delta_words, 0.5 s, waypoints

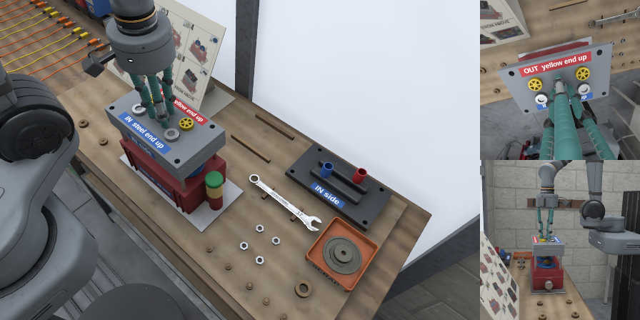R -151 474 459, 1 100 0, 98 -1 -20, 29. Base. Camera 1560, 2 81 59, 100 -2 0

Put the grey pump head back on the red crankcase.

R down 25 tipaway 0 close 28 B500500500
